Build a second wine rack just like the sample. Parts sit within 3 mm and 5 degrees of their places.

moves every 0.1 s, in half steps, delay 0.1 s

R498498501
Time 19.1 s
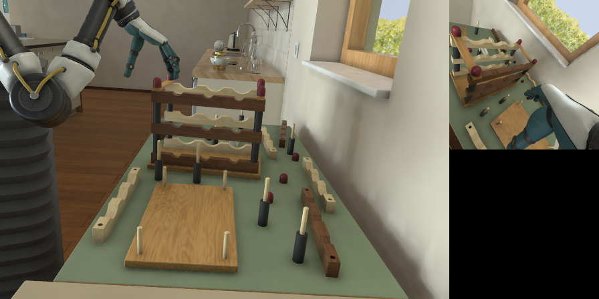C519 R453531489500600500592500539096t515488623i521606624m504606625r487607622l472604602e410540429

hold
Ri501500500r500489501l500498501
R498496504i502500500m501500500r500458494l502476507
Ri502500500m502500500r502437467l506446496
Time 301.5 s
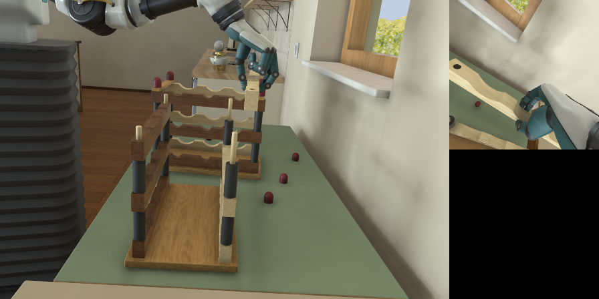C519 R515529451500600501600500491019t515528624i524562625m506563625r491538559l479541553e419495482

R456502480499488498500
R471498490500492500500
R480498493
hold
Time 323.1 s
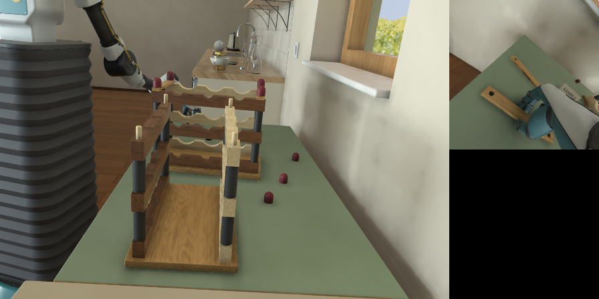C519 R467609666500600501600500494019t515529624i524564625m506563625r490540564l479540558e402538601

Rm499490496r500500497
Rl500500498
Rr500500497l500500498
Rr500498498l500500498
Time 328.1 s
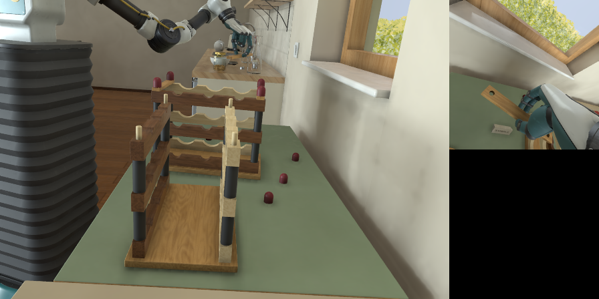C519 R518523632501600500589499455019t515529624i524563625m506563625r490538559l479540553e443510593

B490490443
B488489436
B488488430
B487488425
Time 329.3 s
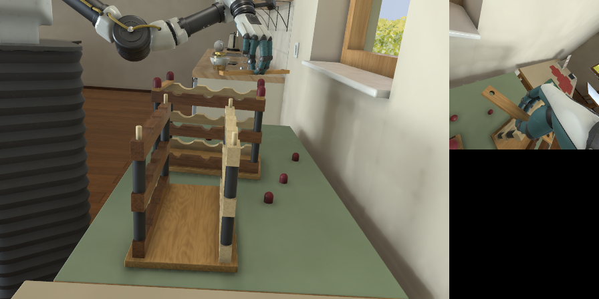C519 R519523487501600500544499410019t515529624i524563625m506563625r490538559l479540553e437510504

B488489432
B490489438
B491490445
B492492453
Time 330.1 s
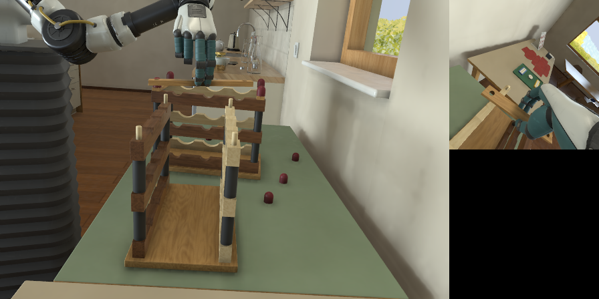C519 R488523427501600499515499401019t515529624i524563625m506563625r490538559l479540553e413510465

hold
hold
hold
R496496500500502500500
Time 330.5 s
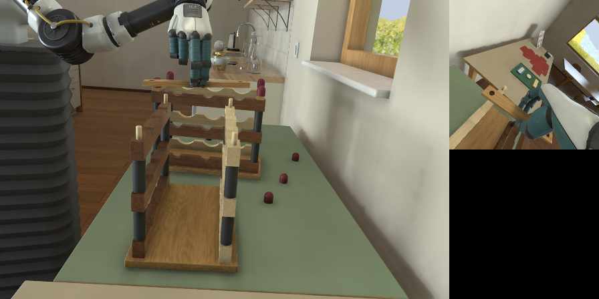C519 R488523425501600499514499401019t515529624i524563625m506563625r490538559l479540553e411510463

hold
hold
hold
hold
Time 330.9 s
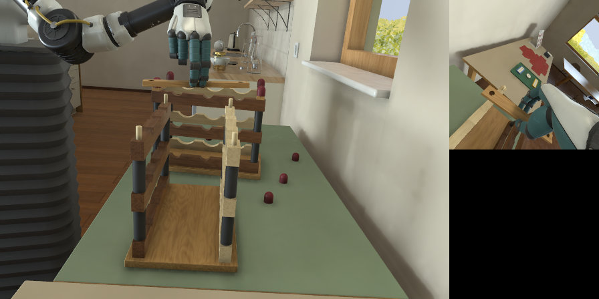C519 R487523425501600499513499401019t515529624i524563625m506563625r490538559l479540553e411510463

R497496499
R496504481500504500500
R493514460500508500500
R490522436500512500500
R487526424500512500500
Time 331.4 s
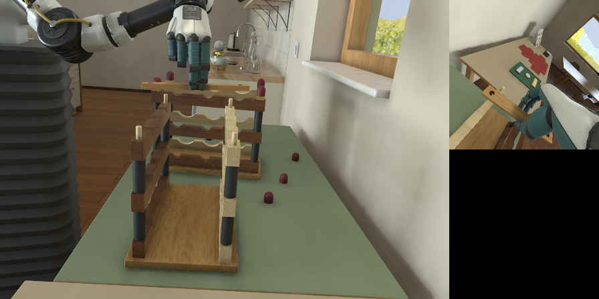C519 R487525422500600499511499401019t515529624i524563625m506563625r490538559l479540553e411509462

R488524428502512499500
R489518442502510499500
R491510466
R494504482
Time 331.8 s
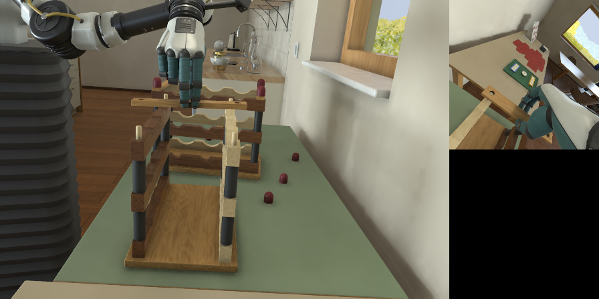C519 R485530408500600501503501400019t515529624i524563625m506563625r490538559l479540553e410506457

R494500494497502499500
hold
hold
hold
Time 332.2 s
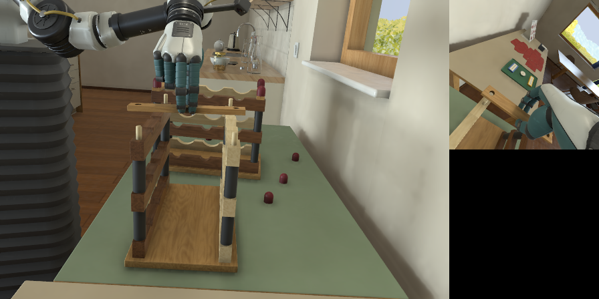C519 R485531405500600500501500400019t515529624i524563625m506563625r490538559l479540553e410505456

hold
R499508503501498502500
R499518503500496504500
R498526501500496504500
R498526501500496504500
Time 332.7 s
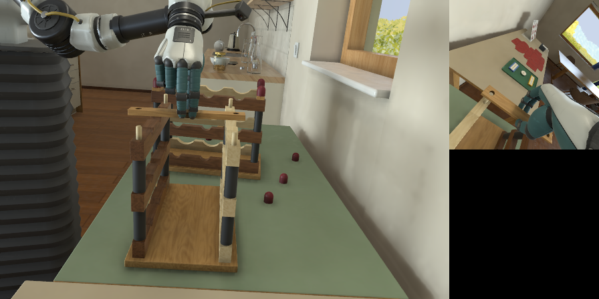C519 R485534405499600500503500400019t515529624i524563625m506563625r490538559l479540553e410505457

R498520501501498502500
R498512501
R497508502
R497508502
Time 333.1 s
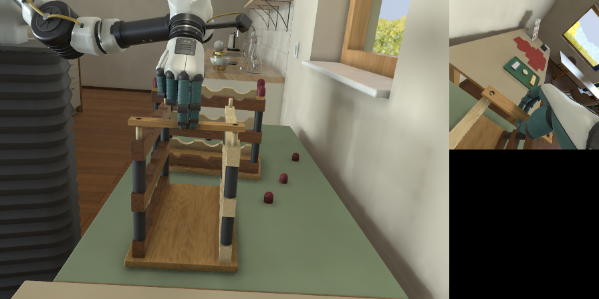C519 R485539405497600501504501400019t515529624i524563625m506563625r490538559l479540553e411506458

R497508502
R497504502
hold
R497498502
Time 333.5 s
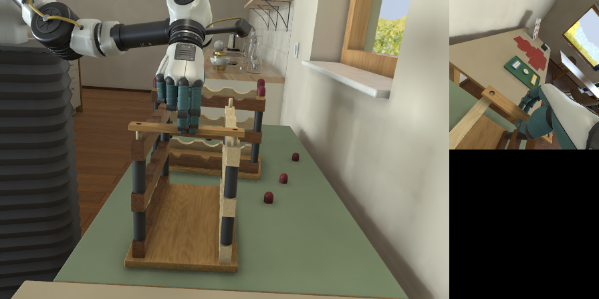C519 R485541405497600500504501400019t515529624i524563625m506563625r490538559l479540553e410507459

hold
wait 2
R497500502
R497506502
R495514503
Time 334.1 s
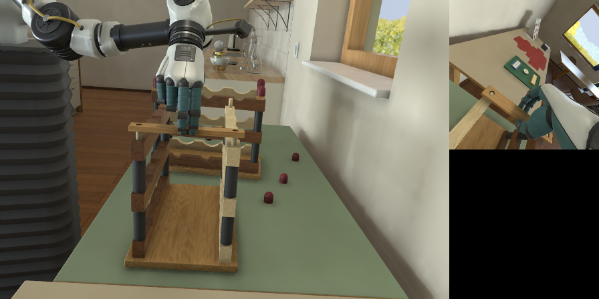C519 R485541405497600500504501400019t515529624i524563625m506563625r490538559l479540553e410507459

R497516502
R497512502
R497506502
hold
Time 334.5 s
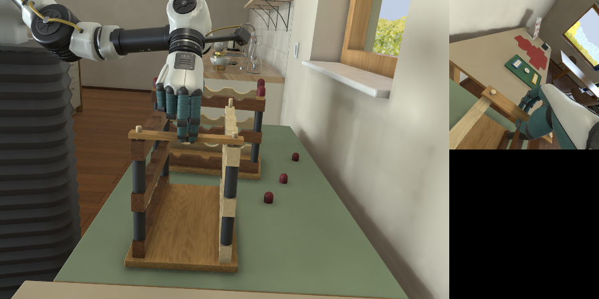C519 R485544405497600501504501400019t515529624i524563625m506563625r490538559l479540553e410508459

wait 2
Rt501513496i499494498m500493497
Rt500504499i500498499m500497499
Rt500499500i500501500m500501500
Rt500497500i500503500m500503500
Rt500496500i500505500m500505500
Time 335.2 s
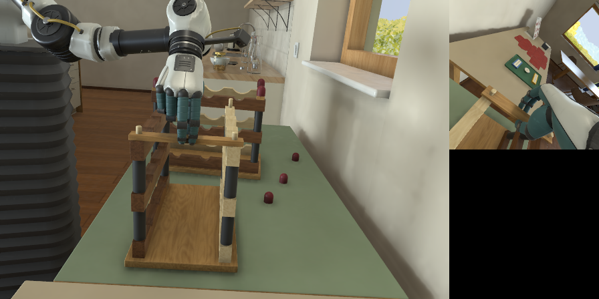C519 R485545405497600500504501400022t515527624i524565625m506564625r490538559l479540553e410508459

Rt500492500i500509501m500511500r500500502l500500502
Rt500494500i500507501m500508500r500501505
Rl500500504
Rt500499500
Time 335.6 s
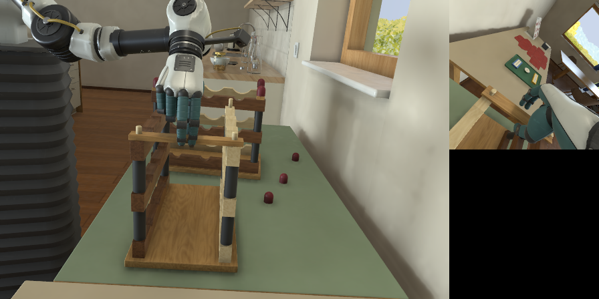C519 R485545405497600500504501400038t515520624i524573626m506574625r490538562l478540555e410508459

Rl500500503
Rr500501501
Rr500501501
Rr500501501l501500501
R497492502r500501501
R497486502
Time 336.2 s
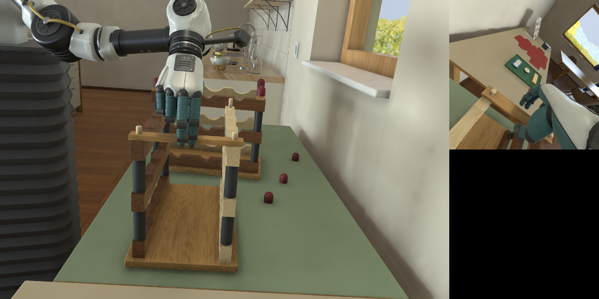C519 R485545405497600500504501400039t515520624i524573626m506574625r490540565l479539559e410508459

R497476502
R497464507500498500500
R498444515500494500500
R499428526499490498500
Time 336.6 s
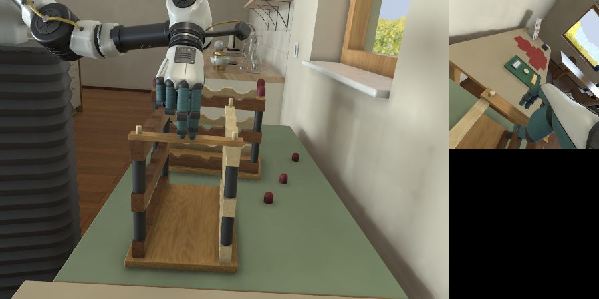C519 R485541405497600500505501400039t515520624i524573626m506574625r490540566l479540559e410507459

R497422530499488498500
R496430528499488498500
R495442524
R497456518500494500500
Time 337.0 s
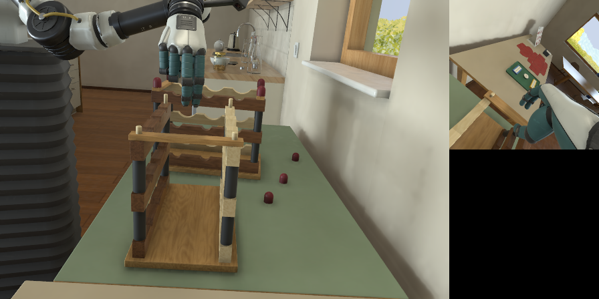C519 R485527410498600499512500401039t515520624i524573626m506574625r490540566l479540559e409506457

R497474511500496500500
R499488505
hold
hold
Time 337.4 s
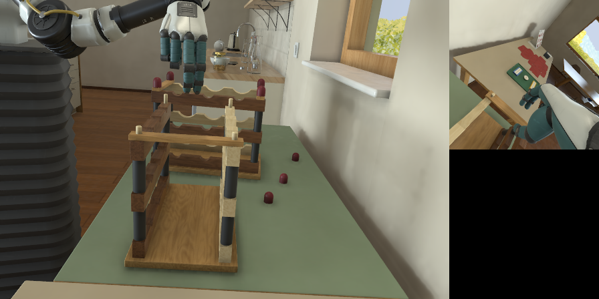C519 R486523412498600499514500401039t515520624i524573626m506574625r490540566l479540559e410506457

R497496502
B501502502
B505507509
B510515518
B514523528
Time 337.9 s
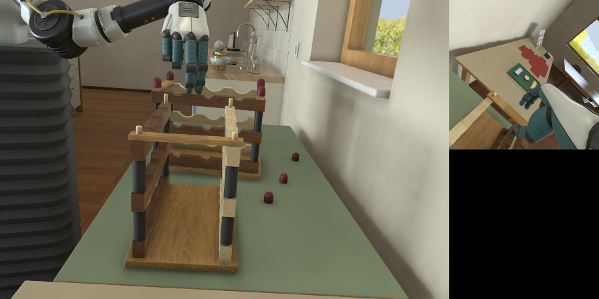C519 R487523414498600500515500401039t515520624i524573626m506574625r490540566l479540559e411506459

B519532537
B523539545
B527545552
B529550560
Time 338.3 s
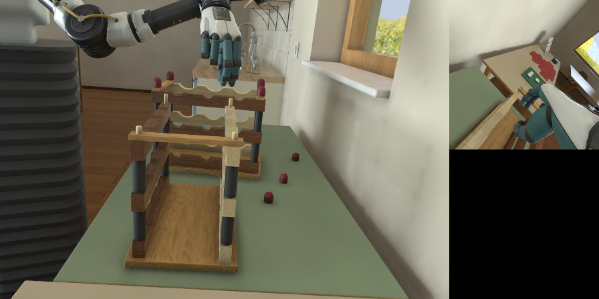C519 R503523445499600500525500403039t515520624i524573626m506574625r490540566l479540559e423506481

B531555565
B533558568
B534560570
B535562572
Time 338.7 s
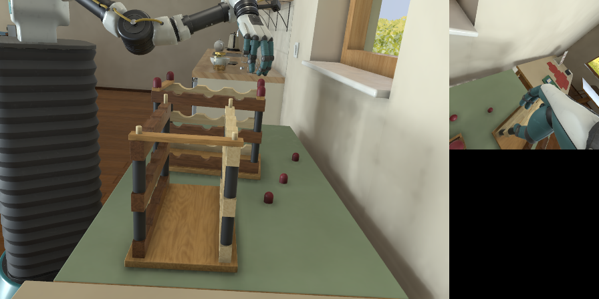C519 R524524503498600499543500410039t515520624i524573626m506574625r490540566l479540559e439506524

B535562572
B534560570
B532557567
B530553563
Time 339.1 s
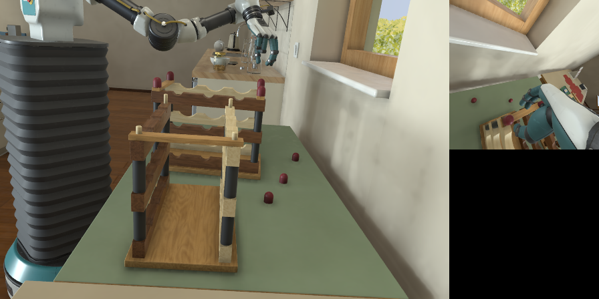C519 R534523574498600499561500421039t515520624i524573626m506574625r490540566l479540559e446506575

R496496493502500499500 B528549558
B525543551
B522537544
B519530536
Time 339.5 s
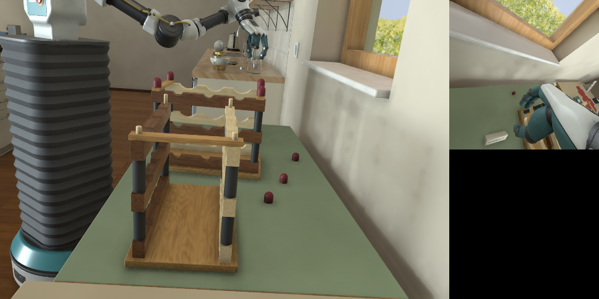C519 R531523632499600499574500433039t515520624i524573626m506574625r490540566l479540559e444506617

B514522526
B508514517
B503506508
hold
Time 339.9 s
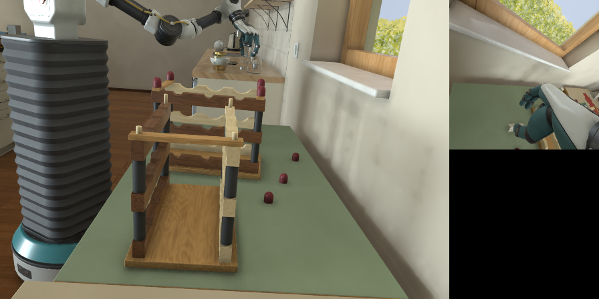C519 R526523660499600499579500439039t515520624i524573626m506574625r490540566l479540559e441505637

hold
hold
hold
hold
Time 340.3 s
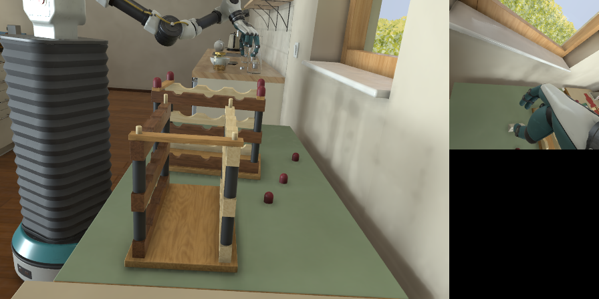C519 R526524659499600499580500439039t515520624i524573626m506574625r490540566l479540559e441505638

hold
hold
hold
hold
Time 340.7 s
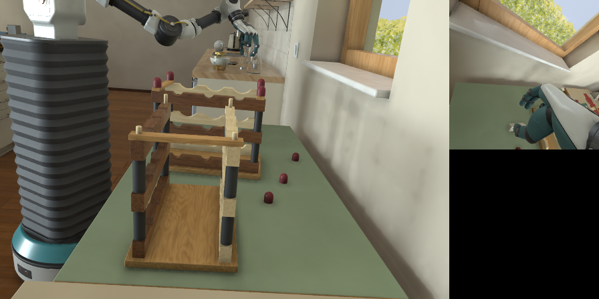C519 R526523660499600499580500440039t515520624i524573626m506574625r490540566l479540559e440506638

hold
R492518502500498500500
R488542507500496500500
R482574513500494500500
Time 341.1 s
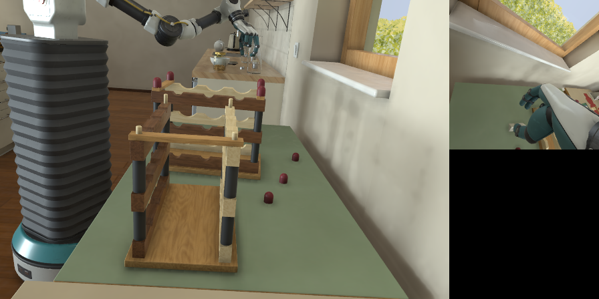C519 R526524660499600499580500440039t515520624i524573626m506574625r490540566l479540559e440506638

R479592515500492500500
R471608517500490500500
R468610517499488498500
R462610518499488498500
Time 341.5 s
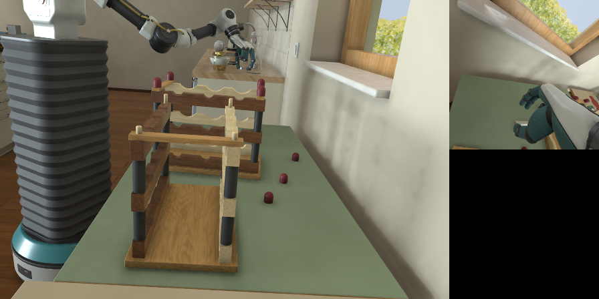C519 R522541663499600499583500444039t515520624i524573626m506574625r490540566l479540559e435514635

R461608516500488500500
R458608516500486500500
R458608511502486499500
R455606510502486499500
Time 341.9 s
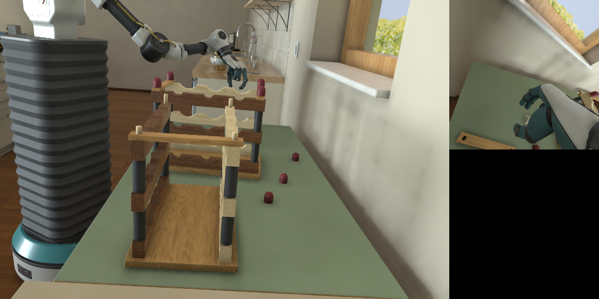C519 R515564666499600498587500451039t515520624i524573626m506574625r490540566l479540559e427524632

R454604509502486499500
R454598509502488499500
R458590504502488499500
R466574502502492499500
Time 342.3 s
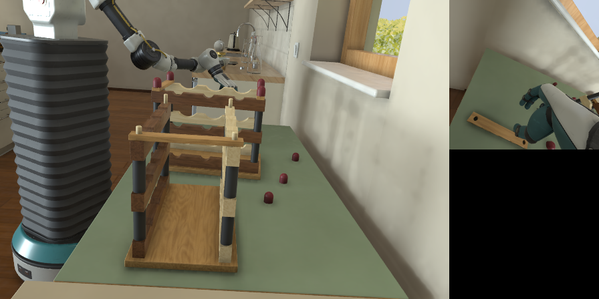C519 R507584668500600499591500459039t515520624i524573626m506574625r490540566l479540559e418531630

R474558499502494499500
R482536501502496499500
R489518502
hold
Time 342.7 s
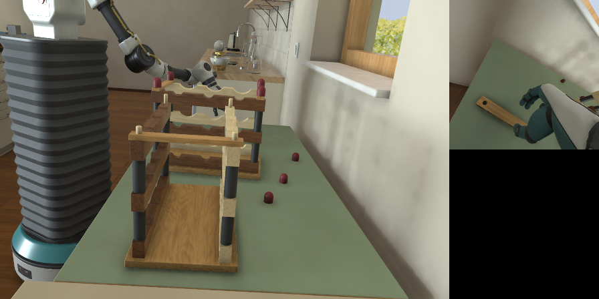C519 R502597668500600500593500464039t515520624i524573626m506574625r490540566l479540559e413535630

R497500499
hold
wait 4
R498494501
hold
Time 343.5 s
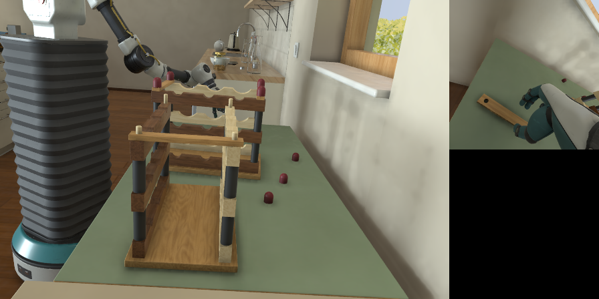C519 R502598668500600500593500464039t515520624i524573626m506574625r490540566l479540559e413535630

hold
R498496501
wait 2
R497512499
R497528499
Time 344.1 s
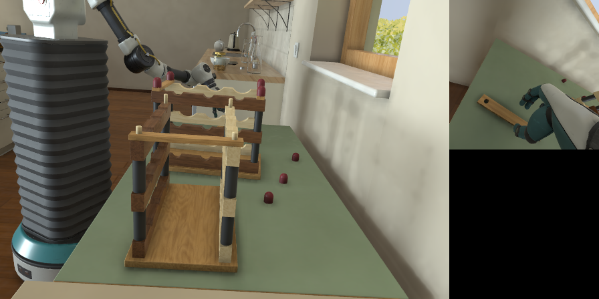C519 R502598668500600500593500464039t515520624i524573626m506574625r490540566l479540559e413535630

R497540499501500502500
R500540500
R499532498
R497522499
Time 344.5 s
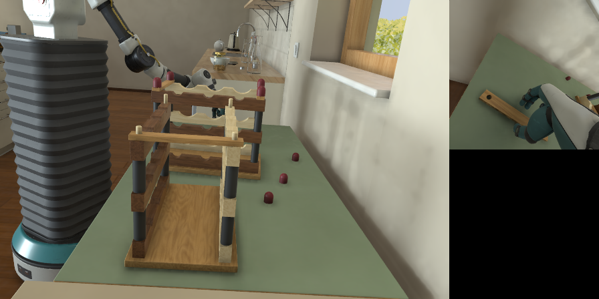C519 R502606668499600500593501464039t515520624i524573626m506574625r490540566l479540559e413535634

R497508499
hold
hold
hold
R498498501
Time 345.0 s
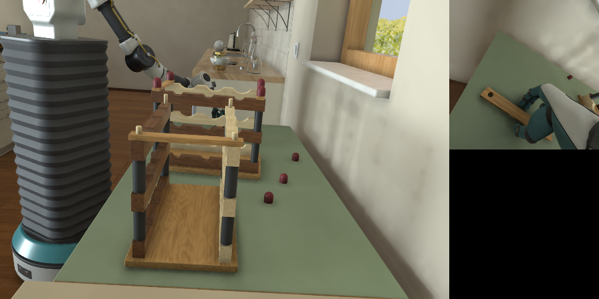C519 R502608668500600500593501464039t515520624i524573626m506574625r490540566l479540559e413535636

R498502501
R498502501
R497502499
R497502499
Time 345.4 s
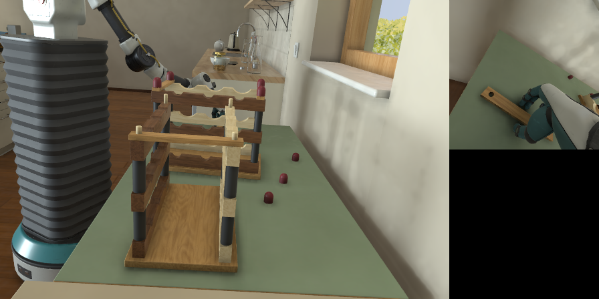C519 R502609668500600500593501464039t515520624i524573626m506574625r490540566l479540559e413535637

R497504499
R497496499
hold
hold
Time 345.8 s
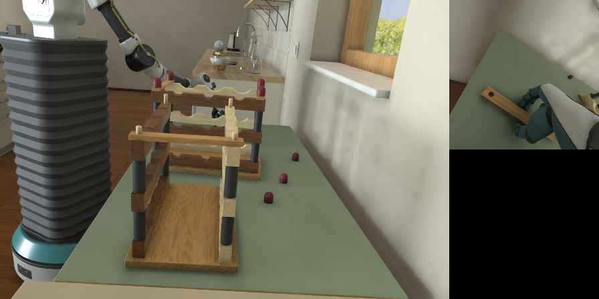C519 R502609668500600501593500464039t515520624i524574626m506574625r490540566l479540559e413535637

hold
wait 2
Rt500505500i500494500m500495500
hold
Rt500505500i500494500m500495500
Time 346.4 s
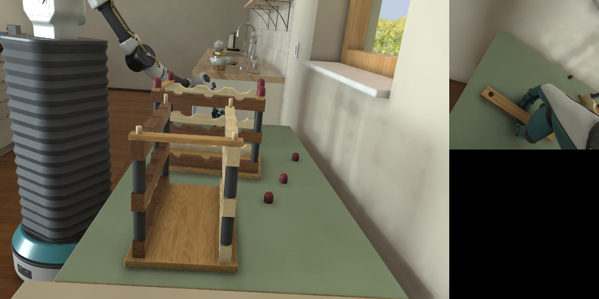C519 R502609668500600500593500464037t515521624i524572626m506573625r490540566l479540559e413535637

Rt500504500i500494500m500495500
Rt500504500i500494500m500495500
Rt500504500i500493500m500495500
Rt500504500m500495500
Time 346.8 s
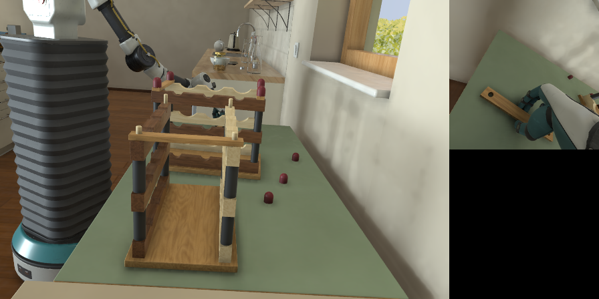C519 R502609668500600500593500464023t515527624i524565626m506566625r490540566l479540559e413535637

Rt500499500i500499499m500495500
Rt500505499i499495499m500498499
Rt501513497i499493498m500497498r500500498l500500498
Rt501520494i498490497m499494497r500500497
